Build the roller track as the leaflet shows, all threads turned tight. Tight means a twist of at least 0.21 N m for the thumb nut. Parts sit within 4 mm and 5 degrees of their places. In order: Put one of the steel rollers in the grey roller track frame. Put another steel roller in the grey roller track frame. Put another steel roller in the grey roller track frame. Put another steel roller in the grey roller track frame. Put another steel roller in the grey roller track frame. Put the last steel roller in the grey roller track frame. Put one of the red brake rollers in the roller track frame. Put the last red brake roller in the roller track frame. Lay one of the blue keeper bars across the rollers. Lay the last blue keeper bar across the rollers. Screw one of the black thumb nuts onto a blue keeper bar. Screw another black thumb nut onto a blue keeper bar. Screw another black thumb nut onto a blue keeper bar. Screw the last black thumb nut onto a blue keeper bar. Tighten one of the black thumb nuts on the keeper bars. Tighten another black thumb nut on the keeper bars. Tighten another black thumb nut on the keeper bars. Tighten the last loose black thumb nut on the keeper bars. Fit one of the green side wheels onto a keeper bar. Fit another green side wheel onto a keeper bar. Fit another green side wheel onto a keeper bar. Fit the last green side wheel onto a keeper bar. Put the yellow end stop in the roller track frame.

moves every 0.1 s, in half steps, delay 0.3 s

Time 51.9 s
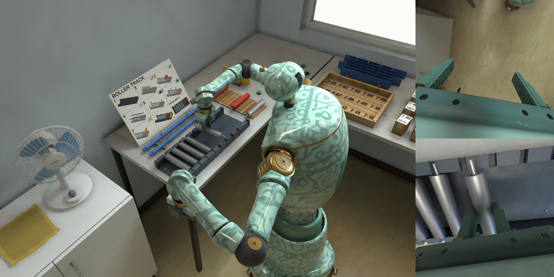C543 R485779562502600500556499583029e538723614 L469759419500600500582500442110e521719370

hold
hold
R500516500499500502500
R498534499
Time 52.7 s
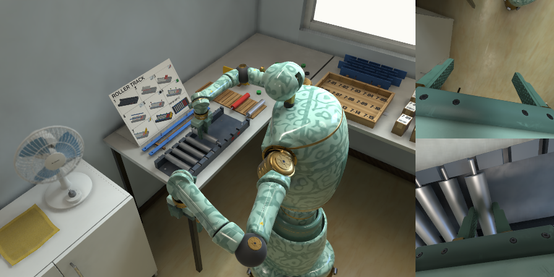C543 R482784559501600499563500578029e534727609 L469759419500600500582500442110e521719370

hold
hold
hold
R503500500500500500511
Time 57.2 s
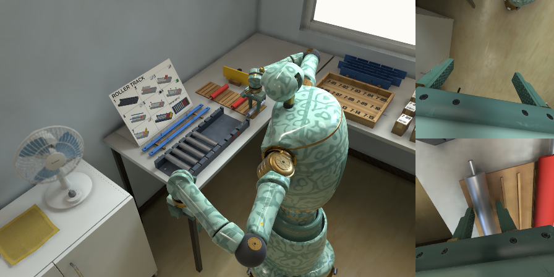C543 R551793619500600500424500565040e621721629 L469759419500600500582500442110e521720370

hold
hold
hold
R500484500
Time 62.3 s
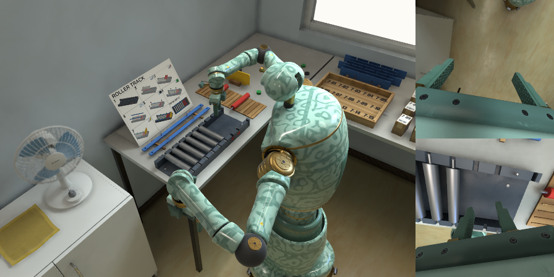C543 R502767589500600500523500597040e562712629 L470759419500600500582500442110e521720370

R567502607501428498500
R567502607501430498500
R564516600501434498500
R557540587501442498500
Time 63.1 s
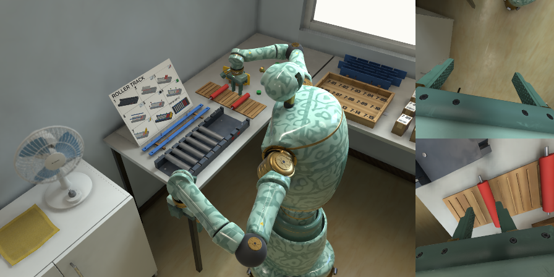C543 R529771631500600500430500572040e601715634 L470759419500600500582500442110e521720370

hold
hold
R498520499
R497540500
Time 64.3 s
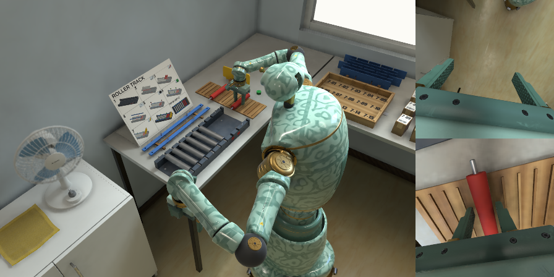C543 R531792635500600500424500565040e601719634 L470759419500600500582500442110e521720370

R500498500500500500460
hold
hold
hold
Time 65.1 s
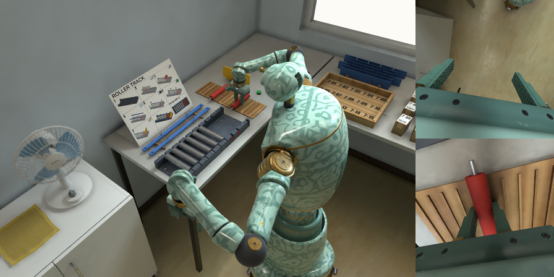C543 R531793635500600500424500565029e601719634 L470759419500600500582500442110e521720370

R467436444500542500500
R456470423498558499500
R449496412500566500500
R447504408500570500500
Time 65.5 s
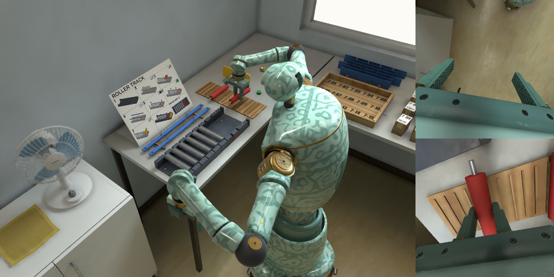C543 R529779631499600501432499573029e602717634 L470759419500600500582500442110e521719370

R447502408499570502500
R445502407499570502500e416496491
R448502407499570502500e415498485
R448504407499572502500e410504479
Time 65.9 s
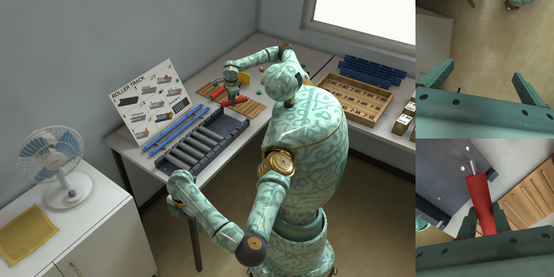C543 R518778613501600501474499597029e589715634 L469759419500600500582500442110e521719370

R448504410499570502500
R449502412499568502500
R456502423499560502500
R465500440500546500500
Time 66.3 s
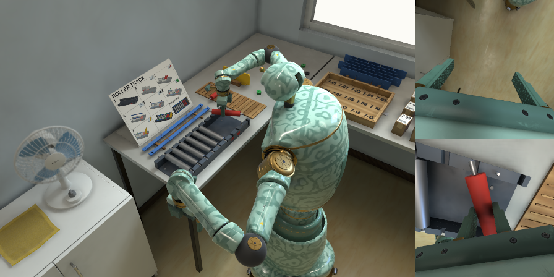C543 R507779594501600500526499597029e570714632 L470759419500600500582500442110e521719370

R478500463500528500500
R492500484499512502500
R498498496499504502500
hold
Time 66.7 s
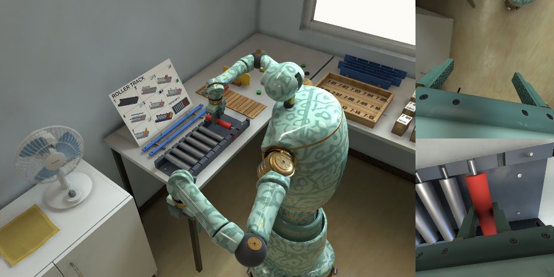C543 R499779580501600500559499581029e554717625 L469759419500600500582500442110e521719370

hold
R500518500
R500536500498500499500
R502540501
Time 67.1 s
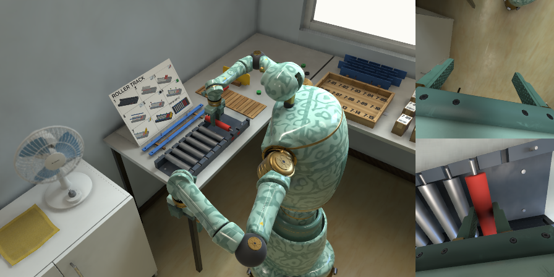C543 R497779578500600500563500578029e553718624 L469759419500600500582500442110e521719370

R502530501
R501520498
R501510498
hold
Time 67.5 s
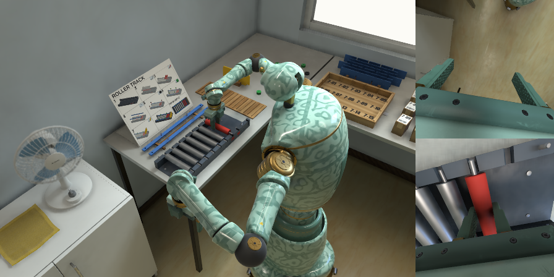C543 R497785578501600499563500577029e552721624 L469759419500600500582500442110e521720370

R502500501
hold
hold
R501500498500500500511
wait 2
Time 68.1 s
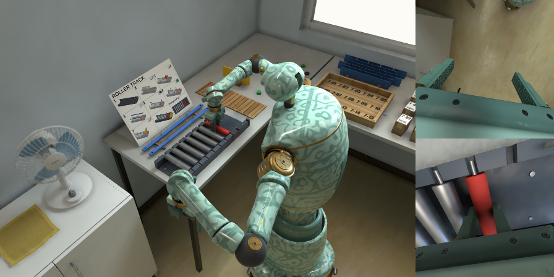C543 R497789578501600499563500578029e552723624 L469759419500600500582500442110e521719370

hold
R500484500
R500456500
R501426508500496500500
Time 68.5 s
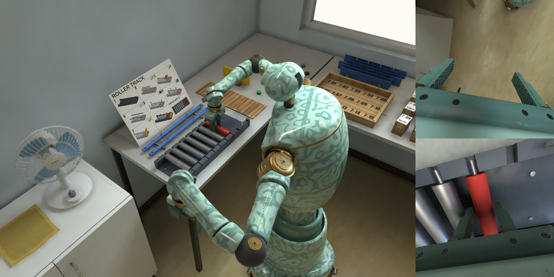C543 R497789578501600499563500578040e552723624 L469759419500600500582500442110e521719370

R503404525500486500500
R504412556500470500500
R505444592500452500500
R507476619500438500500
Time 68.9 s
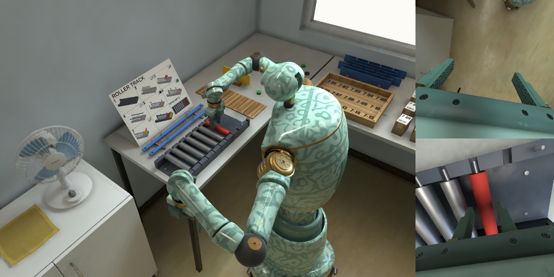C543 R497783578501600499563500578040e553719625 L469759419500600500582500442110e521720370

R508492627501432498500
R508498627501430498500
R509500626500430500500
R509500626502430501500
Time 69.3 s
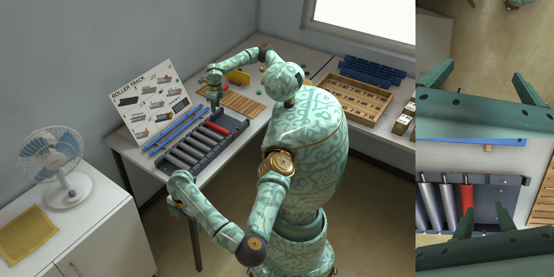C543 R498767596500600499534501594040e563710629 L469759419500600500582500442110e521720370

R508500627503432500500
R508500627503432500500
R508502627501430498500
R508516620502434501500
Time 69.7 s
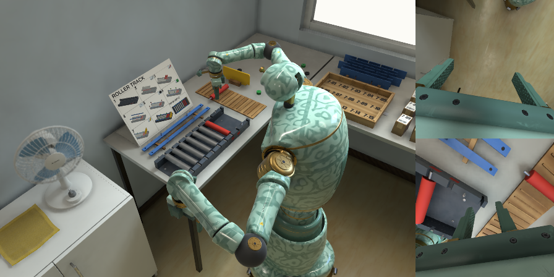C543 R500767623500600499484501599040e571709631 L470759419500600500582500442110e521720370

R507538606502442501500
R504554579503456500500
R503558542503476500500
R501544516503490500500
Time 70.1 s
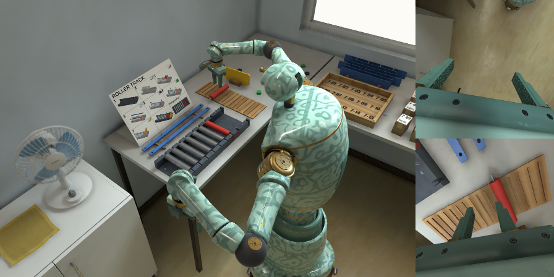C543 R501768649500600499439501579040e571709631 L470759419500600500582500442110e521720370

R500522503
hold
hold
hold
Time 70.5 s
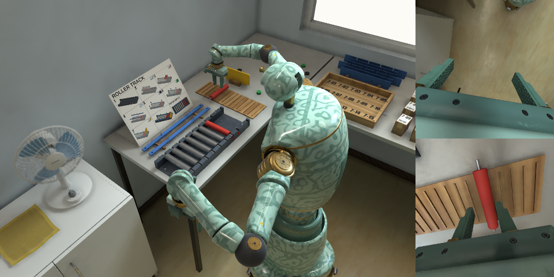C543 R502778660500600499424501565040e567714631 L469759419500600500582500442110e521720370

R499518502
R496538502
R496548502
R498546499499500502500
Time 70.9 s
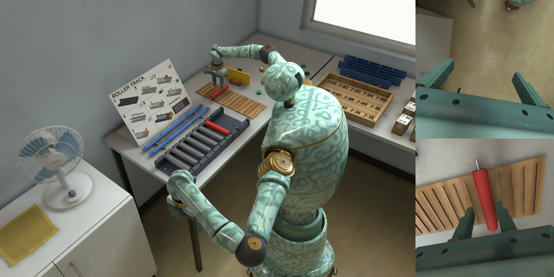C543 R502780660500600500424500565040e567714631 L469759419500600500582500442110e521719370

R501536498
R502526501
R500514500
R501506498
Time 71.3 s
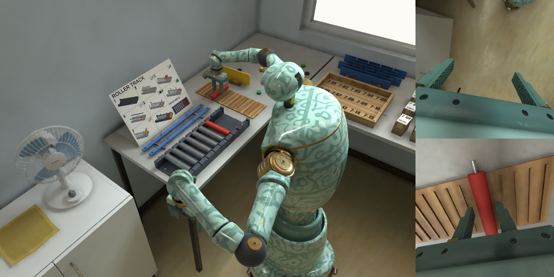C543 R501789661500600500424500565040e565719630 L469759419500600500582500442110e521720370

hold
hold
R500498500500500500460
hold
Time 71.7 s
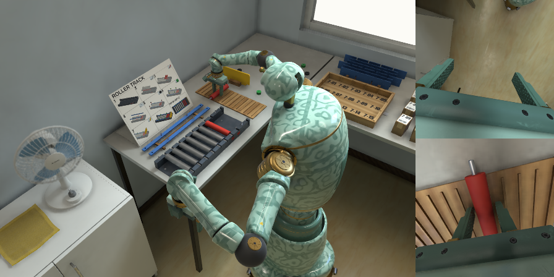C543 R501793661500600500424500565040e564721630 L469759419500600500582500442110e521720370

hold
hold
R501494498
R500470500
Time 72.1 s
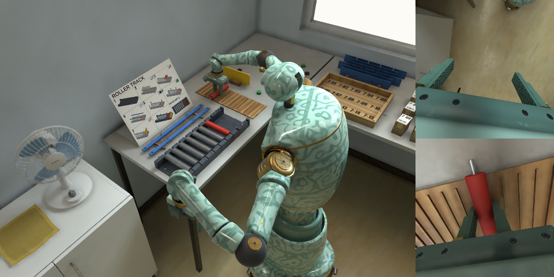C543 R501793661500600500424500565029e564721630 L469759419500600500582500442110e521720370

R501440496500502500500
R502424474500516500500
R504424450500532500500
R505452418500550500500e534470508
R506484394500564500500
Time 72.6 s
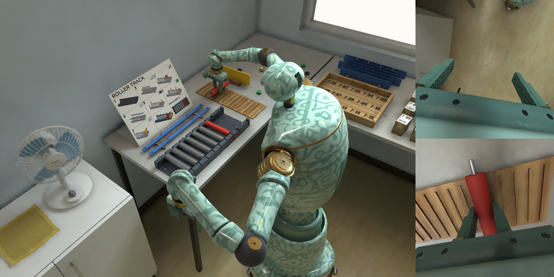C543 R501785660500600500425500566029e566718630 L469759419500600500582500442110e521720370

R506500384500570500500
R506502384500570500500
R508504382500572500500
R508504382499572502500
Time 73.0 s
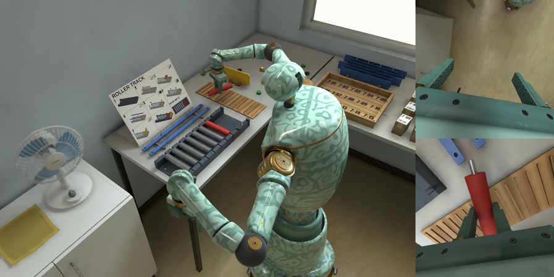C543 R502777642500600501456499590029e573712632 L470759419500600500582500442110e521719370

R508502382497570500500
R508502382497570500500
R506504384498570499500
R506504391500566500500e459506488
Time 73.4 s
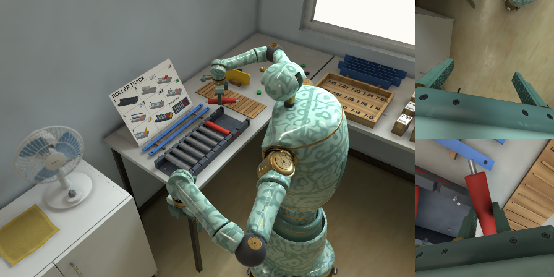C543 R504778617500600501507499600029e574714632 L469759419500600500582500442110e521719370

R506502411500552500500
R505500435497538500500
R503500464497522500500
hold
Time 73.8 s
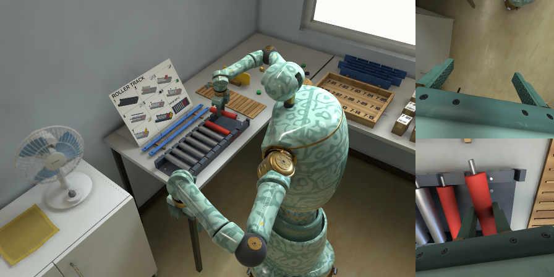C543 R505779594500600501552499585029e568715631 L469759419500600500582500442110e521719370

hold
hold
R501520498498498499500
R500540497
R500540497
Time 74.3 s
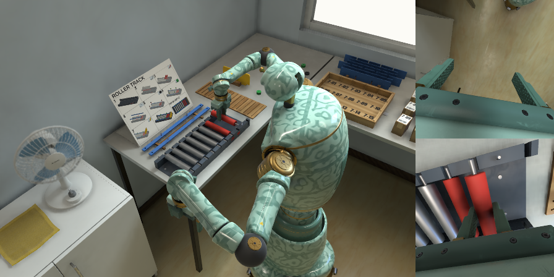C543 R505779588500600500564500577029e564717630 L469759419500600500582500442110e521719370

R500530500
R502520501
R502512501
R501506498498500499500
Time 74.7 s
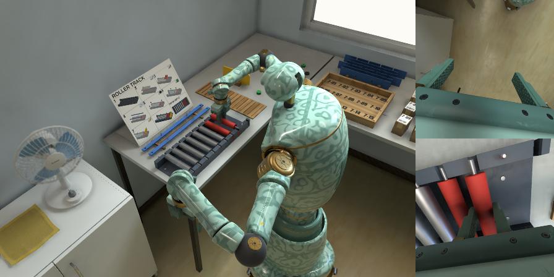C543 R505786588501600499563500578029e563720629 L469759419500600500582500442110e521719370

hold
hold
R500502500500500500511
hold
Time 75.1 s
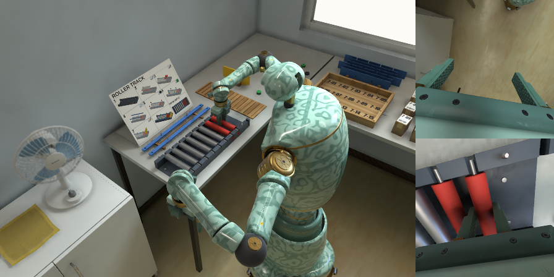C543 R505789588501600499563500578029e563721629 L470759419500600500582500442110e521719370

hold
hold
R501484498
R501458498
R500434500
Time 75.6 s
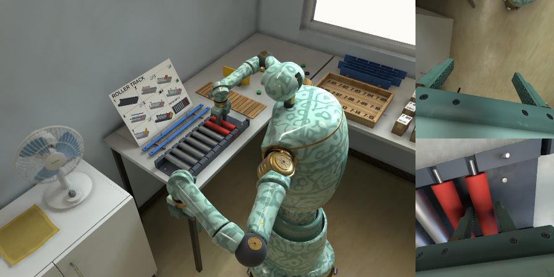C543 R505789588501600499563500578040e563721629 L469759419500600500582500442110e521719370

R499414502
R500414500
R501430498500500500500
R503458500
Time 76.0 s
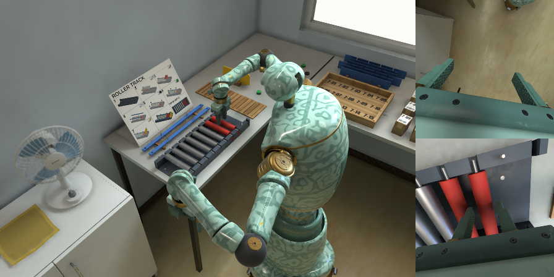C543 R505781588501600499563500578040e563718629 L469759419500600500582500442110e521719370

R502482501
hold
hold
B500499501
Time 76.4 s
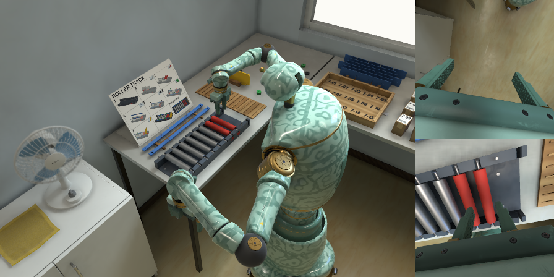C543 R505767588501600499563500578040e564711629 L470759419500600500582500442110e521719370

B503491509
B508478522
B513464537
B517453547
